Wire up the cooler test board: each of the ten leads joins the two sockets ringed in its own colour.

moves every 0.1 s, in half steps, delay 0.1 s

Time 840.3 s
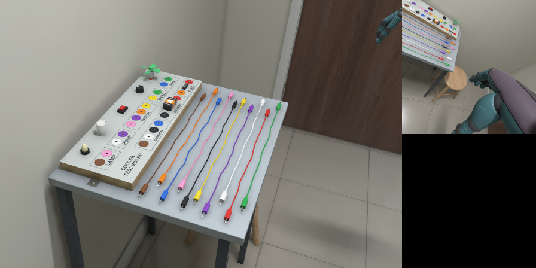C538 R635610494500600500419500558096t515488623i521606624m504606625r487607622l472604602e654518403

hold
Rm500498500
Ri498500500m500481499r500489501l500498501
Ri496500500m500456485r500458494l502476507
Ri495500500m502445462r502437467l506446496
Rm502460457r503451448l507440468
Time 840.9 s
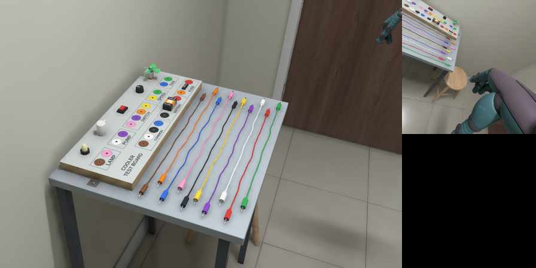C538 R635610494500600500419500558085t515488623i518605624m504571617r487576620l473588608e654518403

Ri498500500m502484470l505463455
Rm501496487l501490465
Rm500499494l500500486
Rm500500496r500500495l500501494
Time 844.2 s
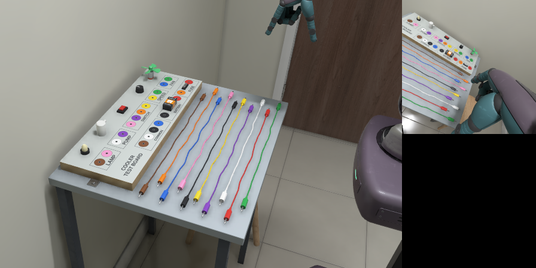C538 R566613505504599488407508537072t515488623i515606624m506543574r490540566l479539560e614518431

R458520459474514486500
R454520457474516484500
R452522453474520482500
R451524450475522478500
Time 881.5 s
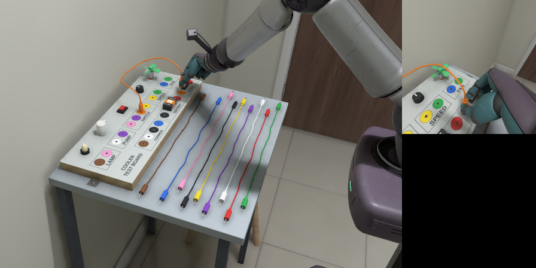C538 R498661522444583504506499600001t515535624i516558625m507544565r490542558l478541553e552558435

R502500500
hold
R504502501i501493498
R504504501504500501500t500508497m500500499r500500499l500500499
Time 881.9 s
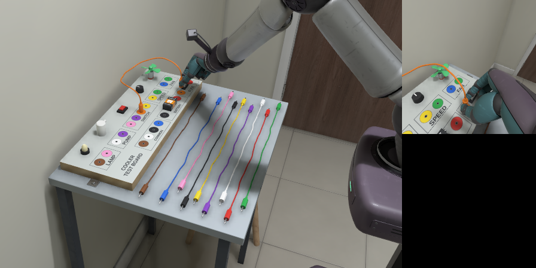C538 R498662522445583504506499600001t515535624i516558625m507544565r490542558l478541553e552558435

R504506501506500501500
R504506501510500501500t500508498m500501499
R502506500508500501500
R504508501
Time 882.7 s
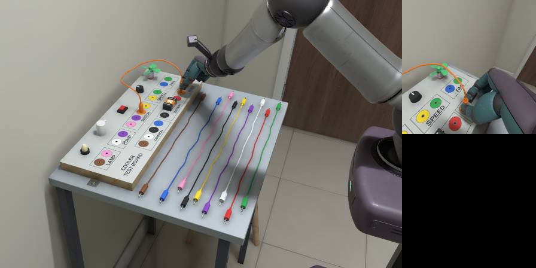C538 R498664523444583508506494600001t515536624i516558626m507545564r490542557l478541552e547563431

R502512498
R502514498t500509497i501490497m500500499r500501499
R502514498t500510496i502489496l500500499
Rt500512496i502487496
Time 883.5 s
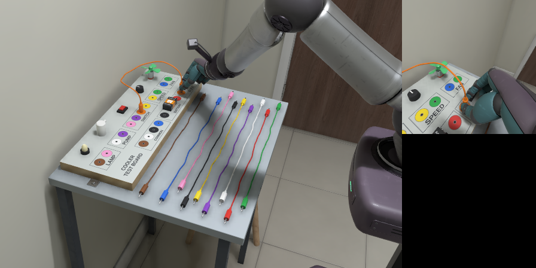C538 R498666523444582508506494600000t516537623i517557626m507545563r490543556l478541551e546565430

Rt500511496i501488496
Rt500503499i500497499
R502502500t500499500i500502500
Rt500497500i500503500
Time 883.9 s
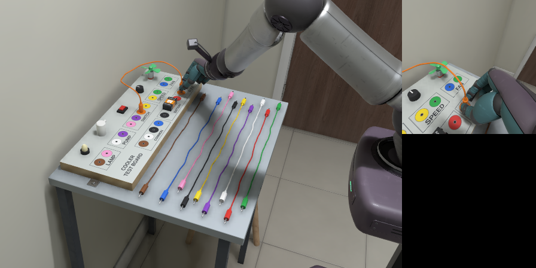C538 R498666523444582508506494600001t516536624i516558626m507545563r490543556l478541551e546565430

R502498500499500496500
R498490502497500481500
R496482501493500467500i500502500m500500502r500499502l500500501
R491476503491502454500i499502500m500498504r500498503l501499504
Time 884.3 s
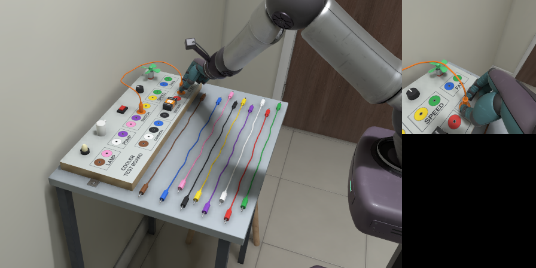C538 R498666523448585507506495600005t516533623i516561626m507545563r490543556l478541551e547564431

R493472505492502448500t499499501m500497505r500497505l500499503
R491472505490502448500t499498501m499499506r500499506l501498505
R491474503491500450500r500499504l500500503
R496482501493500465500m500500503r500500504l500500503
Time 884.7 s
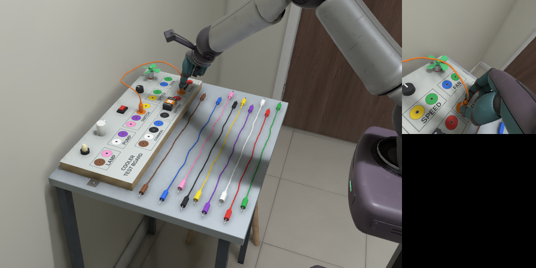C538 R498663523471595504506498600005t515532624i516563626m507542569r490540562l478540555e554557440

Rm500500502r500500502l500500502
R502496498497500493500m500500502r500500502
Rm500500502l501500501
Rm500501502l501500501
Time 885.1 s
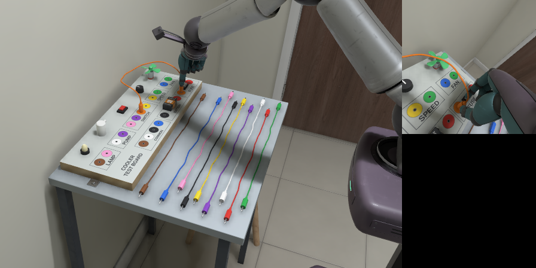C538 R498661523486599500506500600006t515531624i516563626m506543572r490540566l478540558e556557444

Rt500501500i500498500
Rt500505500i500494500l500499501
hold
Rt500505500i501493500
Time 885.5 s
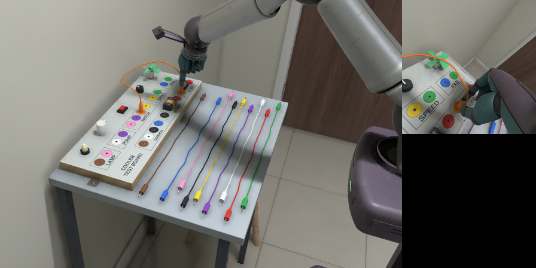C538 R498661523486599500506501600002t515534624i516559626m506544574r490540566l479539560e556557444

Rt500505500i501494500
Rt500505500i501494499
Rt500502499
Rt500508498i501490497m500500499r500500499l501500499
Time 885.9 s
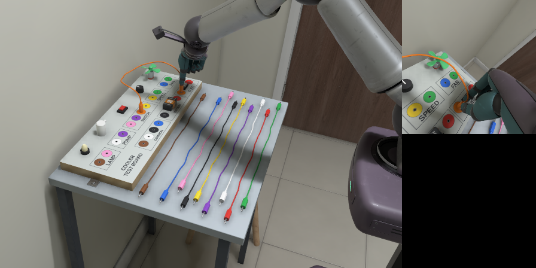C538 R498661523486599500506501600000t515537625i516554626m506544574r490540566l478539560e556557444

Rt501512496i502486495m500500497r500500497l501500497
Rt501514496i503485495
Rm500500497r500500497l501500497
Rm500500497r500500497l501501497
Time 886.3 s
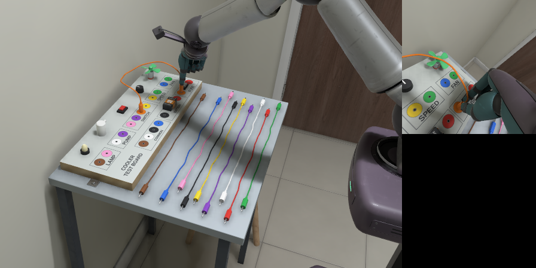C538 R498661523486599500506501600000t515538625i517553626m506544571r490540563l479539557e556557444

Rt501514495i501486495m500500497r500500497
Rm500500497r500500497l500500498
Rm500500497r500500497l500500498
R502504498
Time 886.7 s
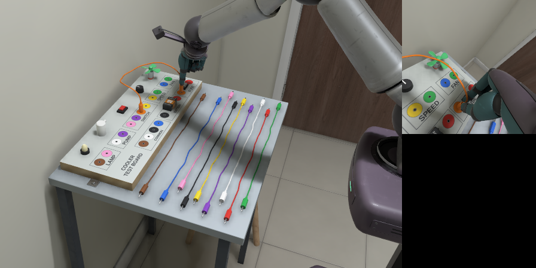C538 R498661523486599500506501600000t515537625i517552626m506544567r490540560l479539554e556557444

R502512498m500500497r500501498l500501498
R502514498
hold
Rm500501498r499501499l500501499
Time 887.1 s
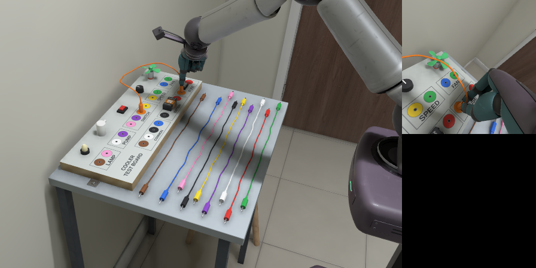C538 R497661523485599500506500600000t515537625i517551626m506544564r491541557l479540552e556558444

hold
hold
R504512501r500502499l500501500
hold
R504518501
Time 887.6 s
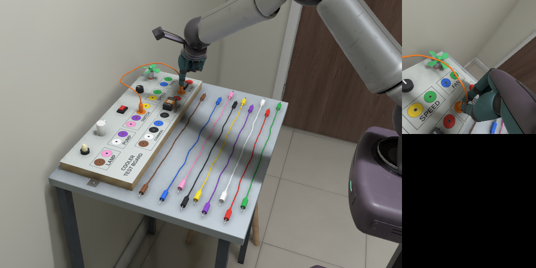C538 R497661523485599500506500600000t515537625i517551626m506545563r490542556l478542551e556558444

R504524501
R504532499
R504536499
R504540499
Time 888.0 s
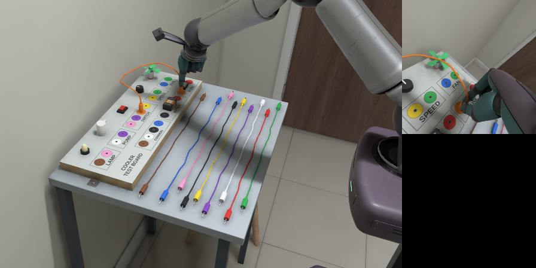C538 R497662523485599501506500600000t515536625i517551626m506545563r490543556l478542551e555559444

R504536499
R504536499
R504534499
R502520498e497506506
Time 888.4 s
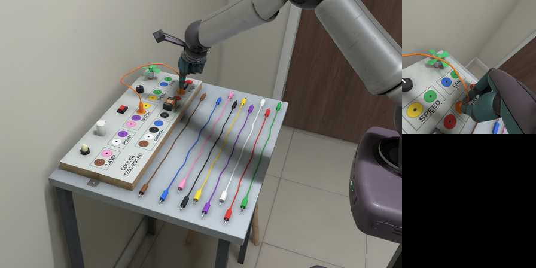C538 R497663523484599501505500600000t514536625i517551625m506545563r490543556l478542551e554559444

R502506498
R502502498
hold
hold
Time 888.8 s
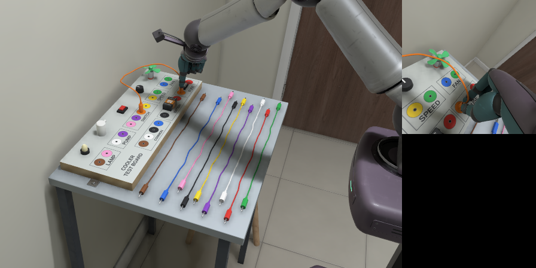C538 R497663523485599500506501600000t514536625i517551625m506545563r490543556l478542551e555559445

hold
R502498500
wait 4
Rt502512496i502492497m500500502r500500501l501499501
Rt501503498i500502499m500499506r500500504l501498503
Rt501496499i498513501m500499511r500499506l501497506
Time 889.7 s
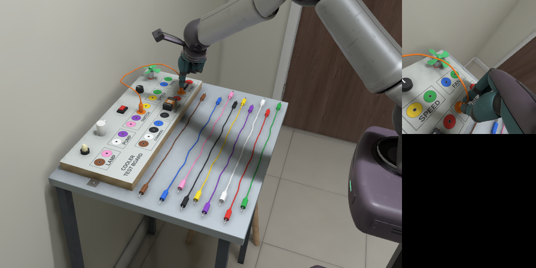C538 R497663523486599500506501600000t514536625i517551625m506545563r490543556l478542551e555558445

Rt501495500i498513500r500498508l501498506
Rt501495500i498513498l500499504
Rt500497500i499505499m500500502r500499503l500500503
Rt500499500i500501500
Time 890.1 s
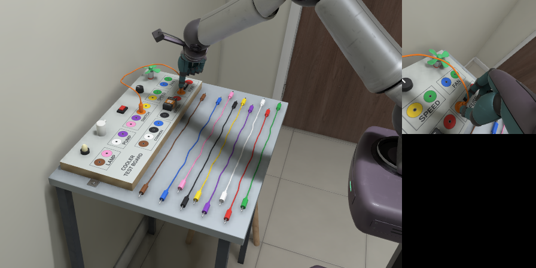C538 R497663523486599500506501600008t515530624i515564625m506544574r490541565l479539558e555558445

hold
R504488499r500500501
R507472495
R513450482500502500500
R517432464500504500500
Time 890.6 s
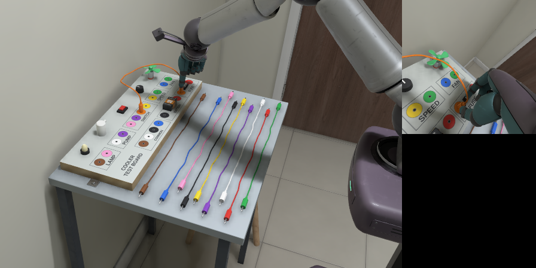C538 R498662523486599500506501600009t515530624i516564625m506543574r490541566l479539560e556557445

R522426434500522500500
R522432406500542500500
R517446383499564496500
R512460376498576490500
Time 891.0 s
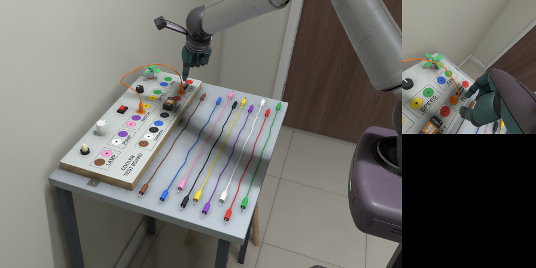C538 R501651515485599501515501599009t515530624i516564625m506543574r490541566l479539560e560550436

R506472376494584483500
R502480379489586478500e459538466
R500488381483586477500
R497492382477584476500
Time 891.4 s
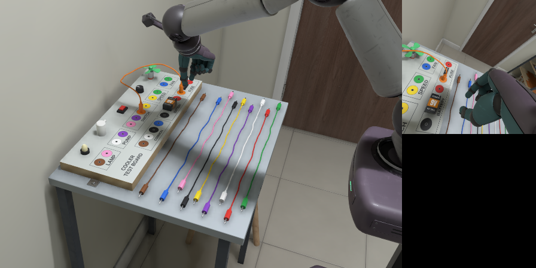C538 R502645495493600504556500583009t515530624i516564625m506543574r490541566l479539560e556551424

R497496384473582478500
R495498386467582479500
R494502388462582480500
R494504392458580484500
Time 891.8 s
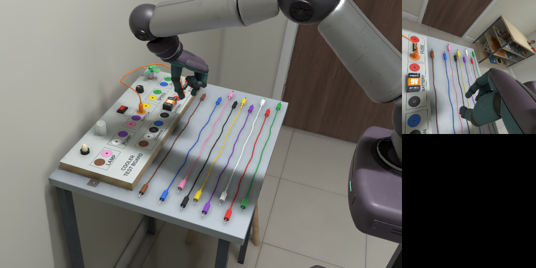C538 R502644478503600494584500554009t515530624i516564625m506543574r490541566l479539560e549560425

R494508392455578489500
R493510394453578493500
R494516392450576499500
R493520394449576505500
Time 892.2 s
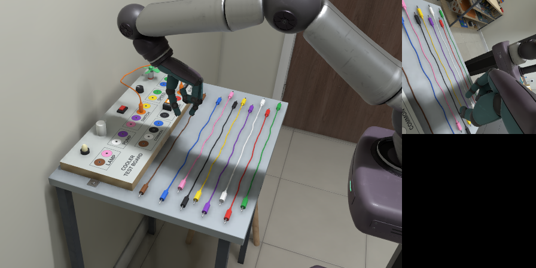C538 R501645457502594467600500507009t515530624i516564625m506543574r490541566l479539560e546566431

R492526392446574510500
R488534391445570516500
R484552392442558522500
R477570396442544526500
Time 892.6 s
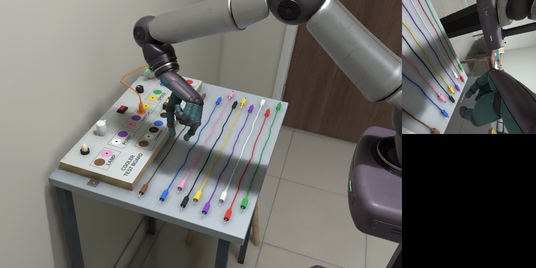C538 R499649439481581445594500467009t515530624i516564625m506543574r490541566l479539560e549563436

R476590418452528523500
R478600444465516517500
R484596469480506511500
R492580487
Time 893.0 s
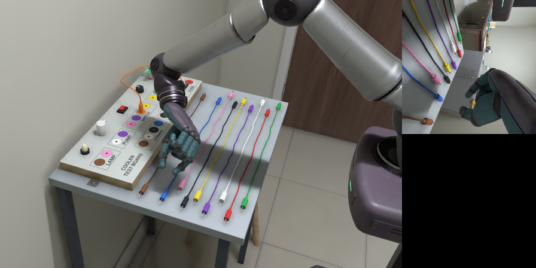C538 R494661423460560431586498449009t515530624i516564625m506543574r490541566l479539560e547568441

R497552495
hold
R502510500
hold
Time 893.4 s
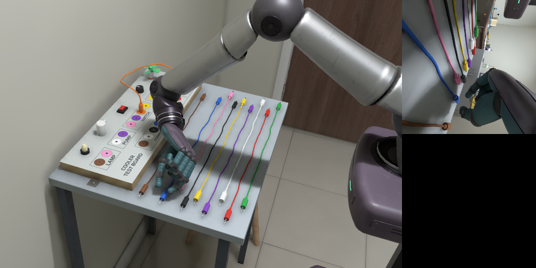C538 R492671422458556429586498449009t515530624i516564625m506543574r490541566l479539560e543576444

hold
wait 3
R502500502
R504504503
R503510505
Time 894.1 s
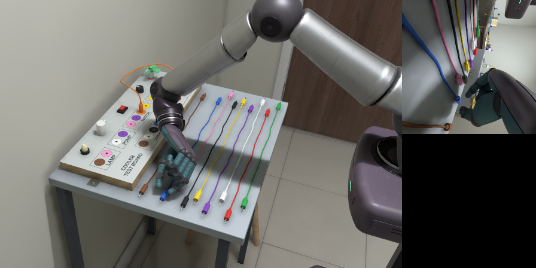C538 R492672422458556429586499449009t515530624i516564625m506543574r490541566l479539560e543577444

R504512503
R502514502
R502514500
R502514500
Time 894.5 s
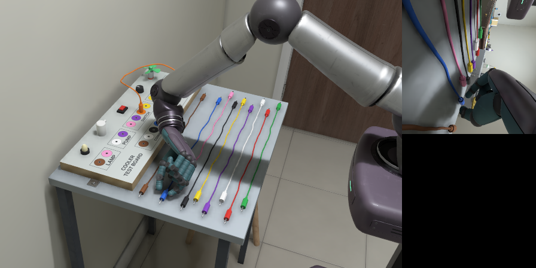C538 R493674422458556429586499449009t515530624i516564625m506543574r490541566l479539560e543578444

R502514500
R502512500
hold
R502498500
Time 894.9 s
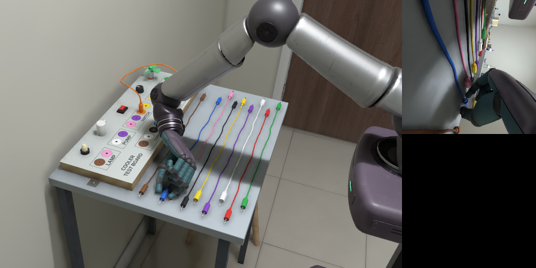C538 R493676422458556429586499449008t514530624i515564625m506543574r490541566l479539560e542580445

Rt501504499i500497499m500500499r500500499
Rt502508498i501493498m500500497r500500497l500501498
Rt502512497i502490497l501500497
Rm500500497r500500497l501500497
Ri501494498m500500497r500500497l501500497
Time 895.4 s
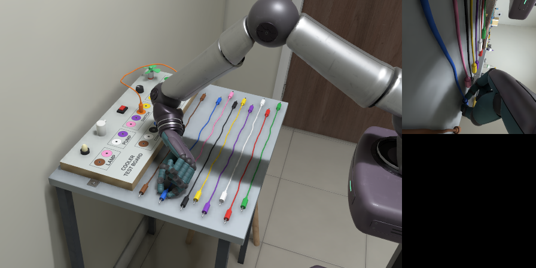C538 R493676422458556429586499449001t515536623i516559624m507544572r490541564l479539558e542580445

Rt500505499i500494499m500500497r500500497
Rt500501500i500498500m500500497r500500497l500500498
Rm500500497r500500497l500500498
Rt500503499i500496499m500500497r500501498l500501498
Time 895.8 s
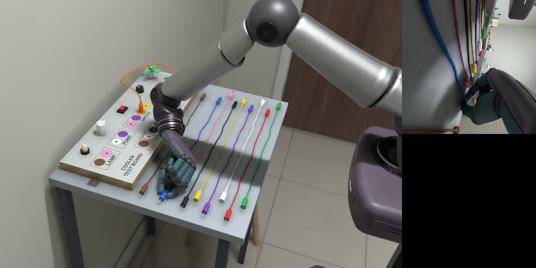C538 R493676422458556429586499449000t515536623i516559624m507544569r490540561l479539555e542580445

Rm500501498
Rl500501499
Rr499501499
hold
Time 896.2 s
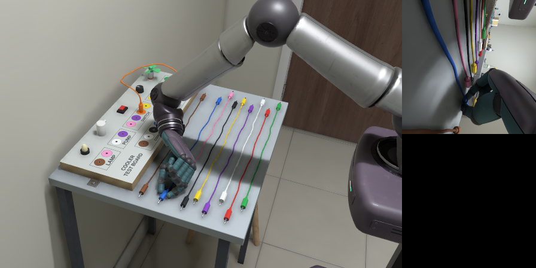C538 R493676422458556429586499449001t515536623i516559625m507545565r490541558l479540553e542580445

hold
R502488500
R502474500
R502448502
R503424505
R500400514509500493500
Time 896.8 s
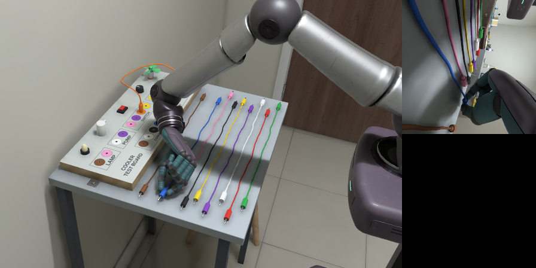C538 R493674422458556429586499449001t515536623i516559625m507545565r490542558l478541552e543577444

R498384528524500485500
R494386542544492476500
R490402551557478470500
R488424557565464469500t500504499i501495499
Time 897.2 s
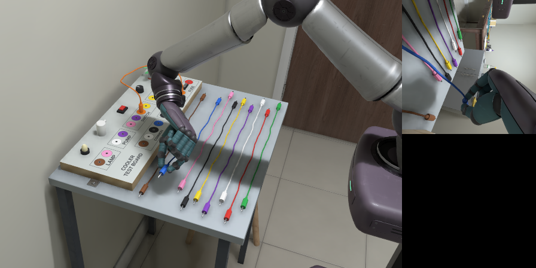C538 R492657426462566435586499449001t515536623i516559625m507545565r490542558l478541552e548566440

R485444558567454472500t500506499i501494498m500500499
R485458558568446478500t500507498i501492497m500500498r500501499l500501499
R488468557565440483500t501509498i501491497
R488476555564436489500t501510497i501491497r500501498
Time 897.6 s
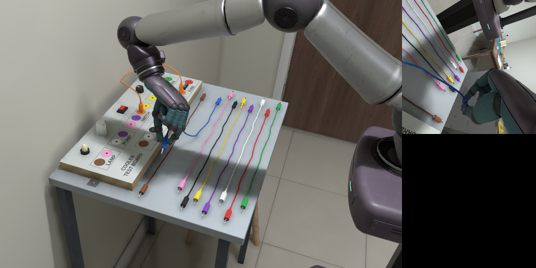C538 R491647436487590458595500470001t515536624i516558624m507545564r490542558l478541552e545567431

R490482553561434495500t502512496i502489496m500500499l500500499
R492486551561432501500t501511496
R496490554558430505500t501511496i502488496
R498492554555426510500
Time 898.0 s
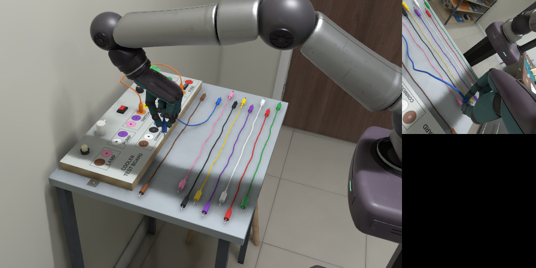C538 R489644446500599490600501505000t515537623i516558625m507545563r490543556l478542551e543569420

R500496557552424516500
R499500559547424521500
R501502561545422525500
R503506563540422528500
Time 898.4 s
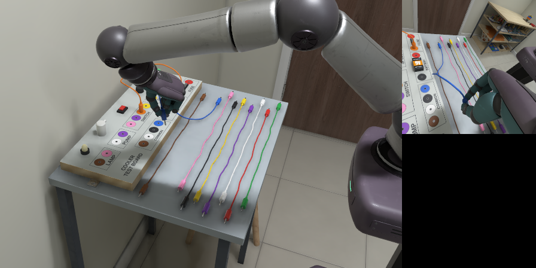C538 R488643456490598518590501544000t515537623i516558625m507545563r490543556l478542551e548562407

R503510563534420529500
R502514565528418530500
R502518565522414528500
R502528569513412522500
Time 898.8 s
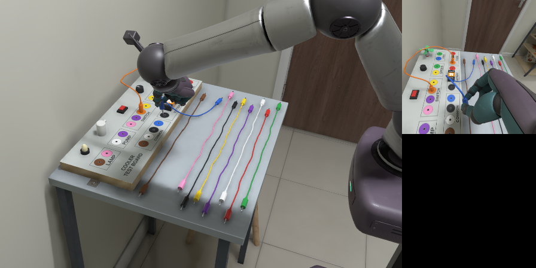C538 R486644467464589528563501578000t515537623i516558625m507545563r490543556l478542551e558552399

R502538571506412515500
R502556565501426508500
R504576553499446504500
R505582535500468502500
